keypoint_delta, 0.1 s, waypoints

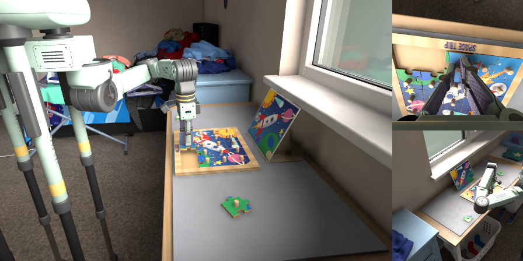R -42 399 820, 0 100 0, -20 0 98, 9. Base. Camera 452, -1 41 91, 100 3 0

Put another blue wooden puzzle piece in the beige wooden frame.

R500504500500500505500500495 B500500500
